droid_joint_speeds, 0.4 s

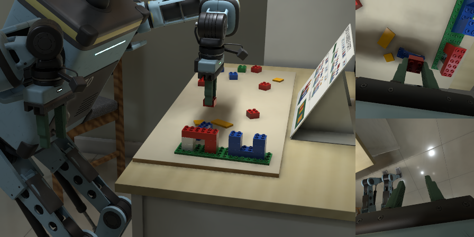R joints 141 101 -82 131 -74 113 -147, 293 -455 971, -1 0 -100, 0 -100 0, 46. L joints 137 27 -97 110 -77 85 -92, 450 75 908, -1 0 -100, 10 -99 -1, 30. Torso joints 328. Base. Camera 956 -1356 1436, -36 86 -36, 92 39 0

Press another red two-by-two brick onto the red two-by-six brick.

[0.00, 0.00, -0.01, 0.00, 0.00, -0.01, 0.00, 0.58, -0.03, -0.63, 0.04, -0.37, 0.03, -0.03, 0.29, 1.00, 0.003, 0.000, 0.000, 0.000]
